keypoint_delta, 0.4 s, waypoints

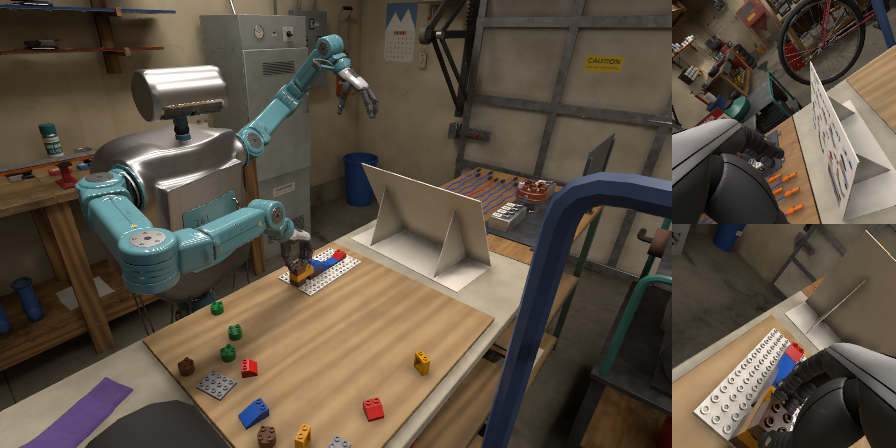R -103 576 898, 0 100 1, 65 -1 76, 25, tips 14 27 124, 23 67 125, 6 68 125. L 66 250 1312, 0 100 0, -88 0 47, 96, tips 15 12 123, 21 -106 124, 4 -106 125. Base. Camera 657, 0 45 89, 100 -1 0

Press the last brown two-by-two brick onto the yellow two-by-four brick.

R501514499509500512490500489t505535485i498483494m499482493 L500500500 B500500500
